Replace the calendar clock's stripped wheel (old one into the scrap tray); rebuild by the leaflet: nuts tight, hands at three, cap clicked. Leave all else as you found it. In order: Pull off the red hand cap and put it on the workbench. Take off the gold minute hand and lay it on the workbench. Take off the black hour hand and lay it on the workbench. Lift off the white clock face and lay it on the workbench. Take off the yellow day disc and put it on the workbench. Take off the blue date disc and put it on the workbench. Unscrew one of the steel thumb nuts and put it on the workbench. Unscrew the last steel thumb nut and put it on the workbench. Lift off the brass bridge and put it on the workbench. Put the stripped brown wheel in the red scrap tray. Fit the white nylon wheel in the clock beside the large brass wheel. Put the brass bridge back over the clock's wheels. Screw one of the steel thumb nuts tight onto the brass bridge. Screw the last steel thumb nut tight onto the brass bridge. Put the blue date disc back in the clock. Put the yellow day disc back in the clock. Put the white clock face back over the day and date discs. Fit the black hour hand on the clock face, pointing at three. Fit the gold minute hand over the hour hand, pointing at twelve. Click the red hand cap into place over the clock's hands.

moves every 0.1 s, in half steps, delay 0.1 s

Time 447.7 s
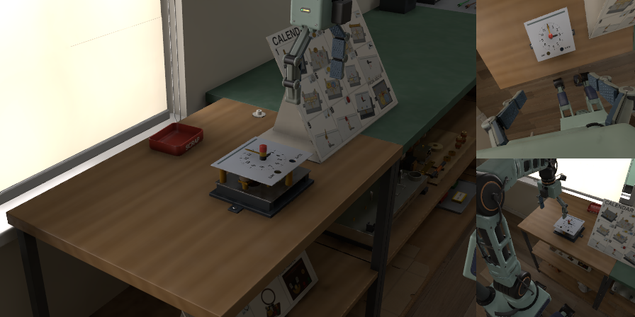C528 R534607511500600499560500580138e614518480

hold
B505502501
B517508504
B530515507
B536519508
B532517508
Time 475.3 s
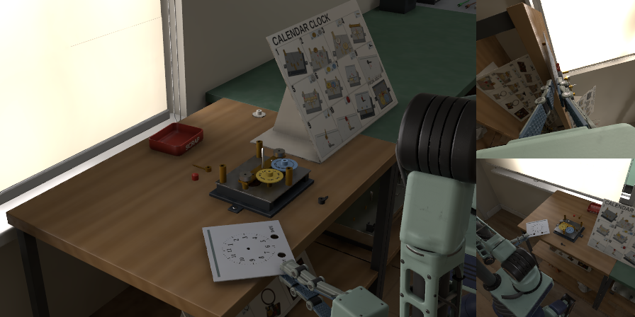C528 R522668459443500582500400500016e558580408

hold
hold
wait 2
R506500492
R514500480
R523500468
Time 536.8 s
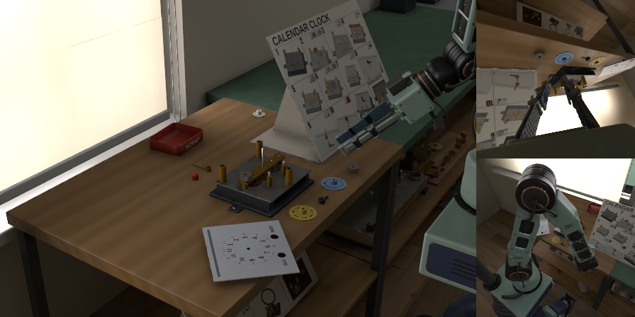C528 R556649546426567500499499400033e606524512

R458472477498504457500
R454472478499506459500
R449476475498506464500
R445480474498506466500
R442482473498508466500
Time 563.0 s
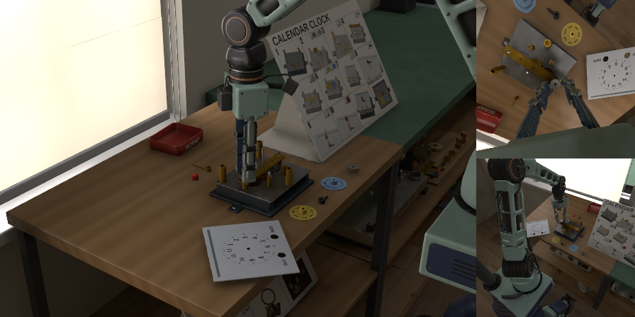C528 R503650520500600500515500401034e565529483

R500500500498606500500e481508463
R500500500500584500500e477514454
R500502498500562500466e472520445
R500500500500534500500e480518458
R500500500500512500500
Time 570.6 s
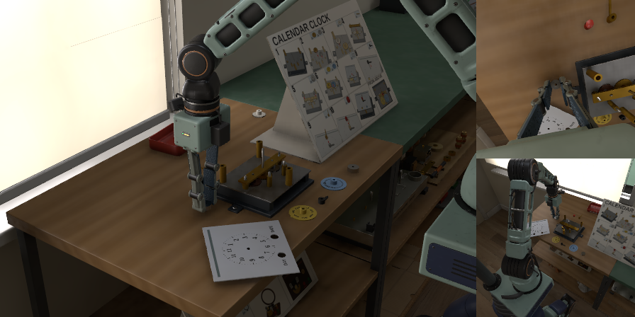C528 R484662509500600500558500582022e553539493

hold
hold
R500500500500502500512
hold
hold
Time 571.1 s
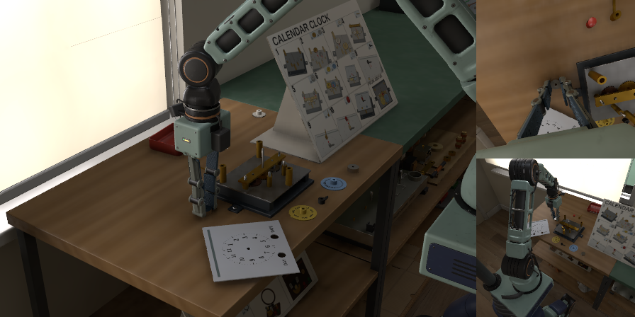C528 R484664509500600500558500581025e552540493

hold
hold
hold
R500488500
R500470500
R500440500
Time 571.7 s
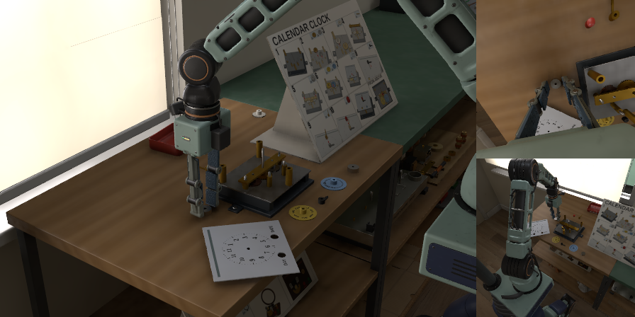C528 R484662509500600500558500581034e552540493

R500416502
R508400506
R515402511500502498500
R520426516500512498500
R525458519500530500500
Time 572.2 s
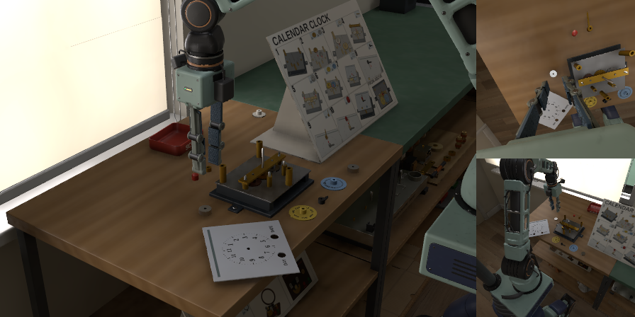C528 R486639511499600500560500580034e562532491

R533476527498560500500
R543482535498588500500
R555490542500604498500
R563496549500608498500
R566500552500606500500
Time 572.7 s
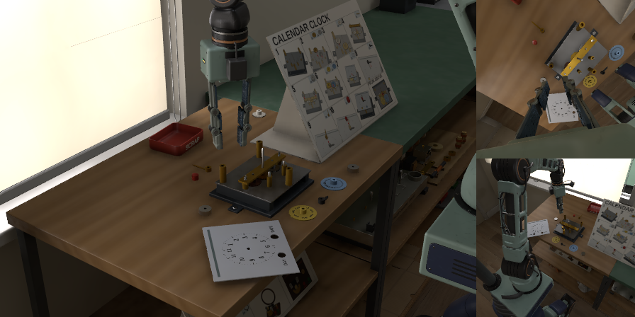C528 R498633520500600500598500520034e571527489

R563502549498602500500
R548506536500586500500
R530514524500566498500
R520532516500538498500
R516552515
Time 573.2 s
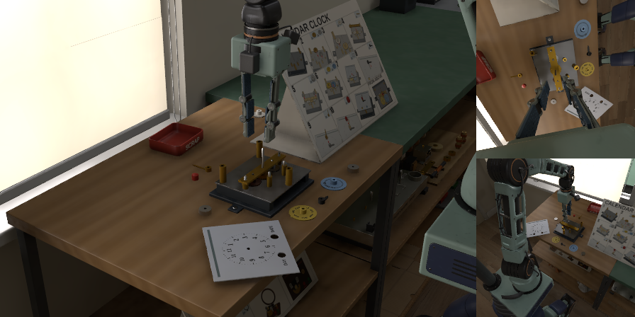C528 R510635531500600499582500443034e576524488

R508566508
R502572501
R500556500
R500534500
R501522498
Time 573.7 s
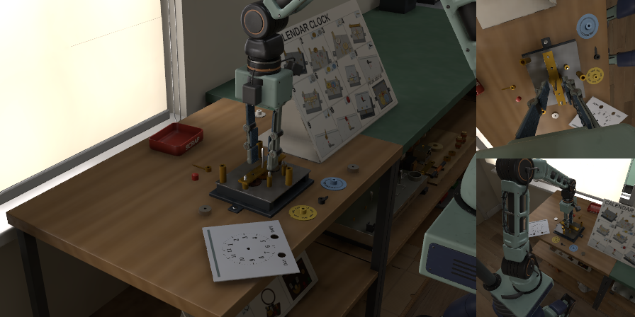C528 R512652532500600499581499442034e569528491

R500516498500500502466
R500510500
hold
hold
hold
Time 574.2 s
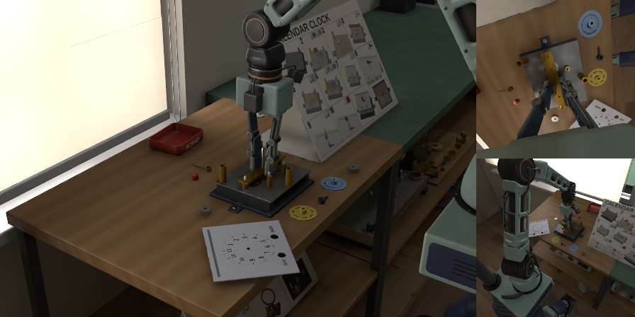C528 R512655532499600500581500442022e568529492

hold
hold
hold
R500490500
R500478500
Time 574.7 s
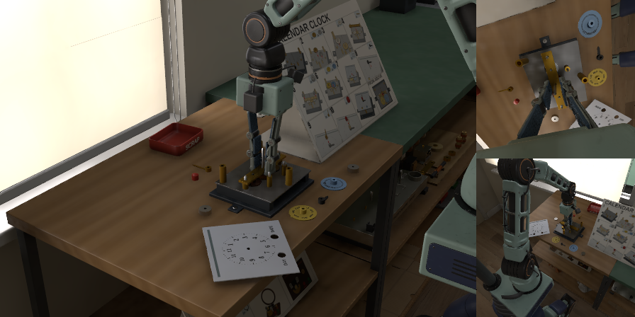C528 R512654532499600500581500442021e568529492

R500464500
R500452500
R500446500
R498446500
R491448498500500498500
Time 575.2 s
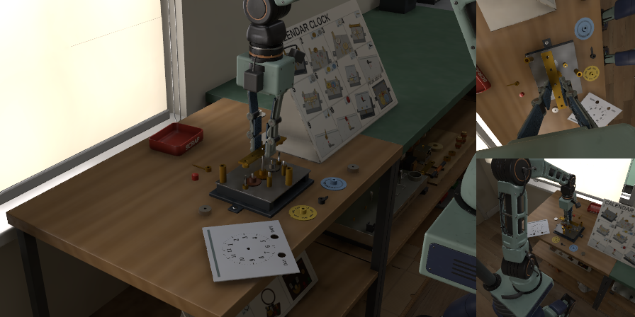C528 R512643532499600500581501442021e573526490

R480452494
R450470487
R419490480
R393498474
R382500471
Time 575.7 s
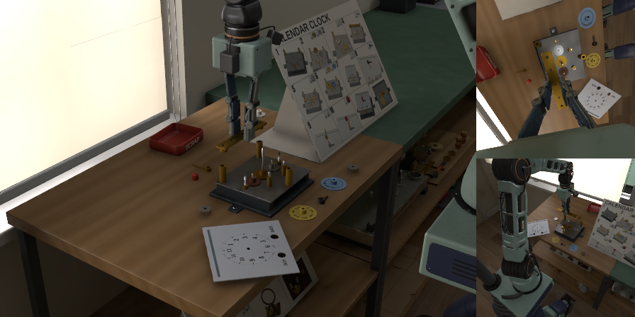C528 R499634529501600499581499442021e570527489

R388500471
R410506476
R441524485
R470552493
R489582498
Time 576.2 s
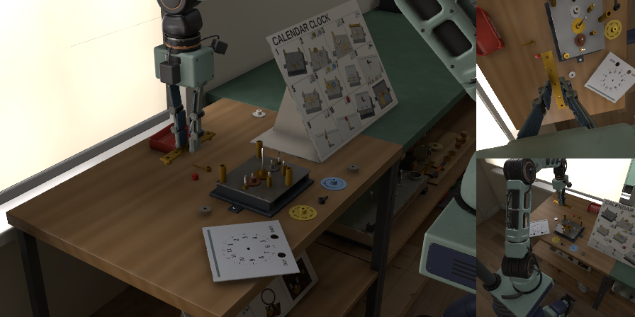C528 R475639522501600500582499442021e552539489

R498600500
R500596502
R500578500
R500552500
R502530500
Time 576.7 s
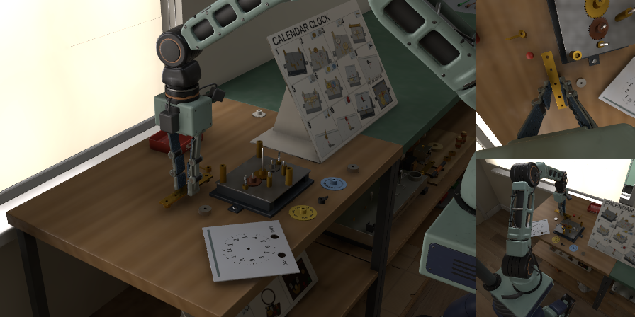C528 R474662522500600499581499442021e544547491

R502512500
hold
R500500500
hold
R500502500500500500513
hold
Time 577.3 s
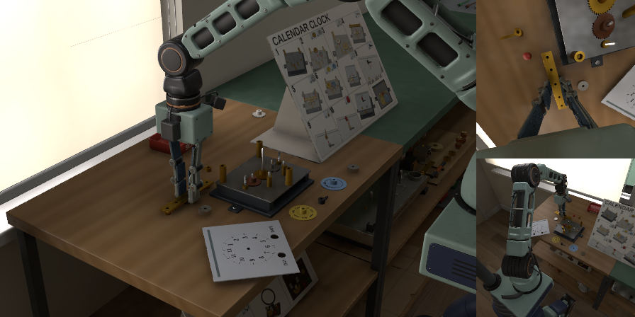C528 R474665522500600499581500442021e543548491

hold
hold
hold
hold
R500486500
R500466500500500500490
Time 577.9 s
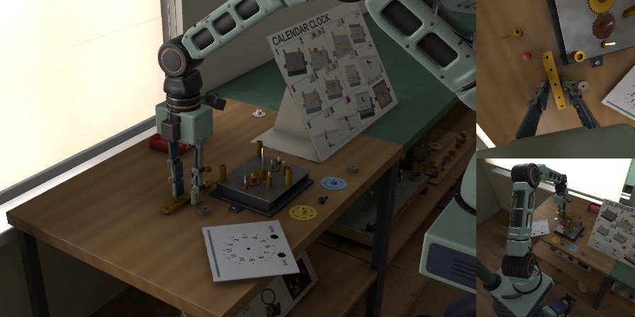C528 R474665522500600499581500442034e543549491

R500438500
R500418502
R506420501
R516436500
R544464502
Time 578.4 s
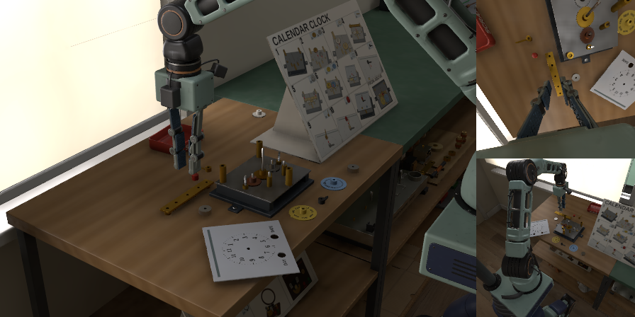C528 R475647522499600500581500442024e549542489

R573486505
R601498509
R611500509
R600504507
R573512505
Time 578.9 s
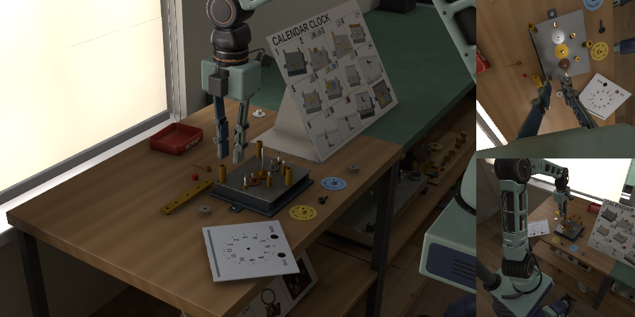C528 R499643524499600500581501442024e564530488

R542534502
R519550502
R504546501
R500534500
R498522500
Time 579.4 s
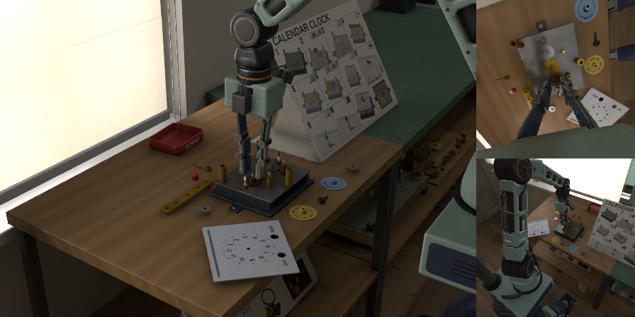C528 R507653525500600500581500442025e567529488

R500516500500500500476
R500508500
hold
hold
hold
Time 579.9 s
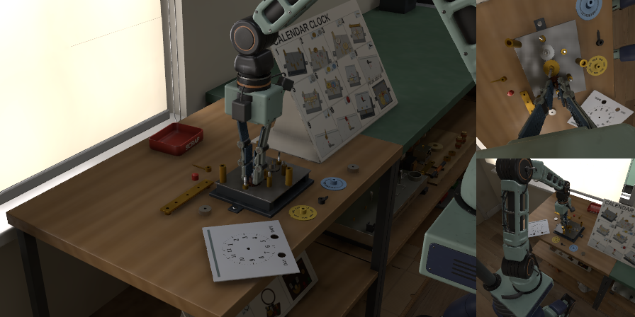C528 R507656525500600500581500442013e565530489

hold
hold
hold
R500490500
R500478500
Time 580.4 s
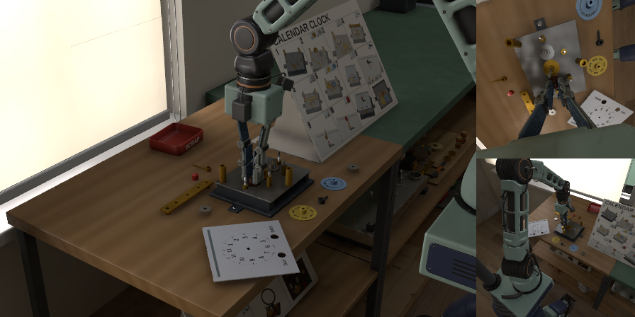C528 R507656525500600499581500442013e565530489

R500468500
R499462502
R491468514
R478478530
R462488554502500501500
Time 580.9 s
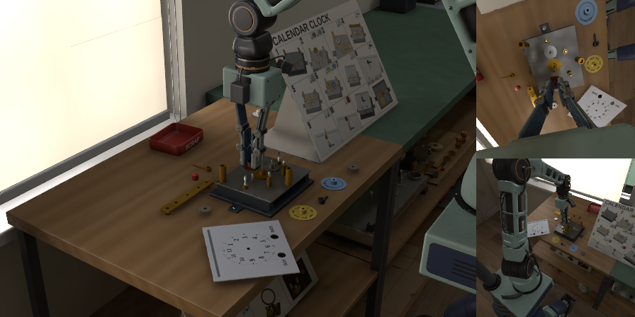C528 R505647527500600500581500442013e568528488

R448494574507500503500
R438498587507500504500
R434500594508500506500
R432500596
R430500597507500504500
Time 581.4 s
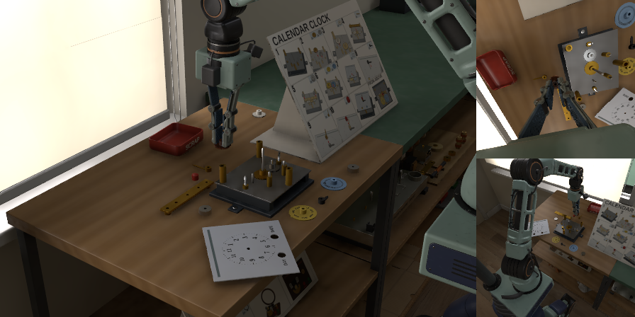C528 R490646549497600504581504442013e557537497

R429500599508500506500
R432500596508500506500
R439502589508500506500
R443506579508500506500
R452516567506500507500
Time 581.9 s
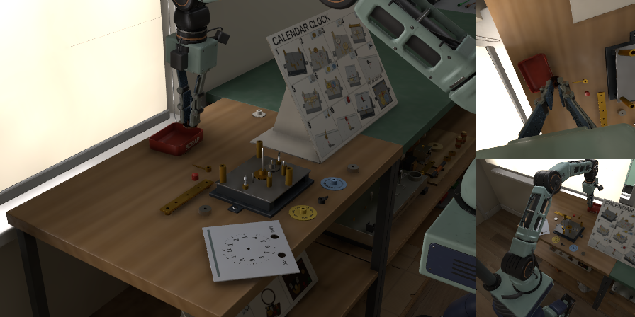C528 R472646574494599509581510442013e544556512

R463526552
R476528530502500501500
R489526513
R497514505
hold
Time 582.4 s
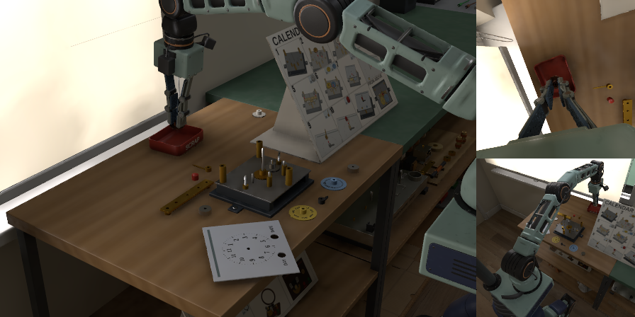C528 R465653584492599511581513443013e539573521

hold
R500500498
hold
hold
hold
R500512500
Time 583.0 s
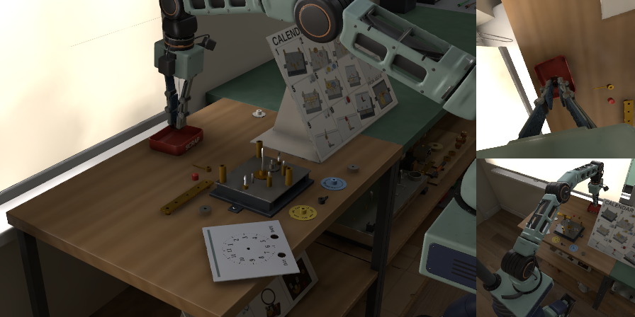C528 R465653583492599511581513443013e539573521

R500526500
R500538500
R498540500
R500534500
R500522500
